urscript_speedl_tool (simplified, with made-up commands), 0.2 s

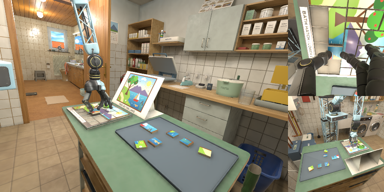R -280 305 777, 0 100 0, 71 0 71, 24, tips 0 -25 176, 30 94 176, 0 22 178, -30 94 176. Base. Camera 363, 2 26 97, 100 -8 0

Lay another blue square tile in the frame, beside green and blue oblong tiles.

speedl(in_tool([-0.001, 0.005, 0.035, 0.00, 0.00, 0.02]), a=5)
rq_move(240)
set_thumb([0.000, 0.000, 0.000])
set_index([0.000, 0.000, 0.000])
set_middle([0.000, 0.000, 0.000])
set_ring([0.000, 0.000, 0.000])
set_base([0.000, 0.000, 0.00])
